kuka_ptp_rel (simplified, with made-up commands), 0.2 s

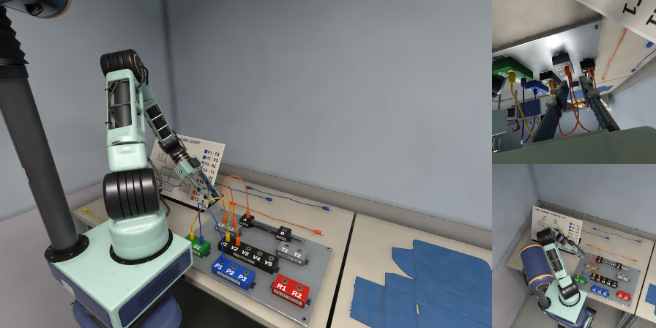R joints -53 38 -20 115 -32 62 147, 388 53 129, 3 -76 -65, 100 3 0, 28. Torso joints 410. Base. Camera -251 -463 617, 80 46 -39, 51 -86 2

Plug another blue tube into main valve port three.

PTP_REL {A1 2.19, A2 -4.22, A3 0.32, A4 -6.42, A5 2.31, A6 5.26, A7 -6.78}
